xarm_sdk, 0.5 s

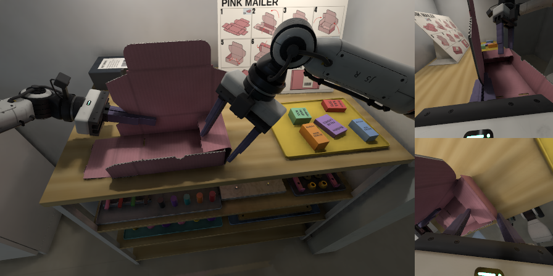R 449 -81 60, 5 39 -92, -72 -62 -31, 79. L 565 87 55, -1 -95 -31, -100 0 4, 3. Head -8 48. Camera 147 -11 424, 66 -9 -74, -14 -99 0
right.set_servo_cartesian([448.8, -80.8, 60.0, -161.5, 14.6, -44.6])
right.set_gripper_position(526)
left.set_servo_cartesian([564.6, 86.6, 54.8, 173.4, -71.9, -84.0])
left.set_gripper_position(18)
head.move(-7.9, 48.1)

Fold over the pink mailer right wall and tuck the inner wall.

right.set_servo_cartesian([447.1, -88.3, 58.7, -165.2, 8.9, -34.6])
right.set_gripper_position(520)
left.set_servo_cartesian([563.2, 87.2, 52.1, 173.4, -71.7, -84.7])
left.set_gripper_position(0)
head.move(-8.0, 48.1)
